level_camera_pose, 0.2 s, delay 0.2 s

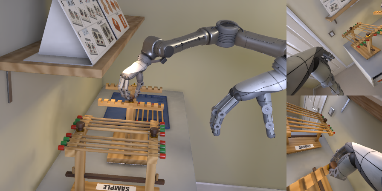R -20 447 1352, 1 100 0, -86 1 -51, 21, tips 16 33 134, 25 70 136, 6 70 135, -11 67 132. L 245 294 700, 0 100 0, 100 0 -7, 104, tips 9 10 133, 25 -112 135, 6 -113 135, -11 -113 131. Base. Camera 755, 2 31 95, 100 -6 0
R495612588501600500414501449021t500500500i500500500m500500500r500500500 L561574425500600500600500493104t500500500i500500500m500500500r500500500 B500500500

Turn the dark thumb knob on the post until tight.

R495612587501600500401501515006t502524492i498484495m500492497r500498500
